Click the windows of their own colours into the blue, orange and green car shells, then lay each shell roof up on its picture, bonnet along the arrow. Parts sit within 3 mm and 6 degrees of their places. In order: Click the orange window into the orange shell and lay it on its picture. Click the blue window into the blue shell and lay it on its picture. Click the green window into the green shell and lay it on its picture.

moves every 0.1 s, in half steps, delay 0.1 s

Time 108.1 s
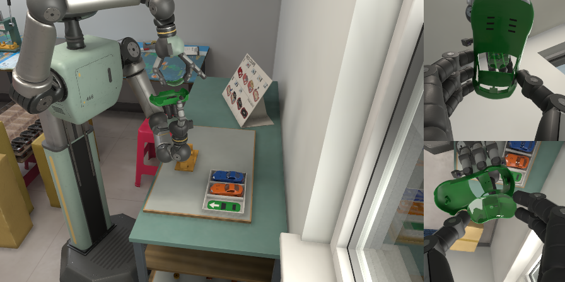C534 R473618521514599496598487516057t500460645i523531647m500534647r477593637e391554498 L473638526497400498533501406052t500537644i523468646m500467646r477468646e440709602

R502504508 L500494504494504502500
hold
R500500502
hold
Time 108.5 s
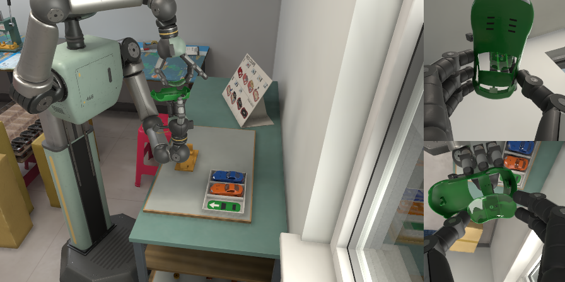C534 R474620523514599496598487516057t500460645i523531647m500534647r477593637e392555498 L474637527499400505528495404052t500537644i523468646m500467646r477468646e436710598

hold
R496498502
hold
R496498500
L496496500
hold
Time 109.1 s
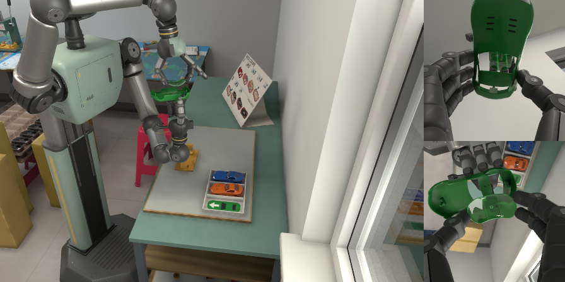C534 R474619523514599496598487516057t500460645i523531647m500534647r477593637e392555498 L474637527499400504528496404052t500537644i523469646m500467646r477468646e436710598

hold
hold
R494506504
R490514506500498498500
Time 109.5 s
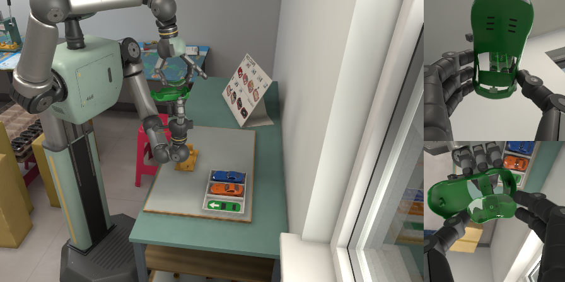C534 R474620523514599496598487516057t500460645i523531647m500534647r477593637e392555498 L474637527499400504528496404052t500537644i523468646m500467646r477468646e436710597

R488524508
R488530508500498498500
R490532506500498498500
R494528504
